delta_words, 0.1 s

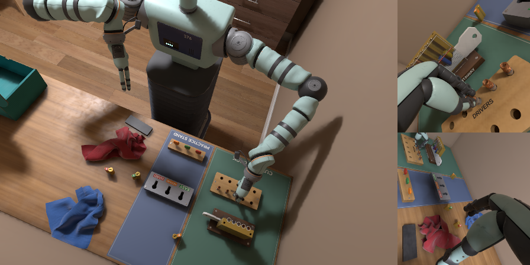R -165 671 540, 0 100 0, 22 0 -98, 81, tips 13 -10 103, 18 89 104, 3 90 105. L 265 926 214, 0 100 0, 36 0 93, 3, tips 13 -31 104, 20 -45 106, 5 -48 106. Base. Camera 975, 11 89 45, 99 -12 0

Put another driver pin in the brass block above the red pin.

R right 0 L right 1 up 26 near 1 close 3t501491496i499501498m500506498 B500500500
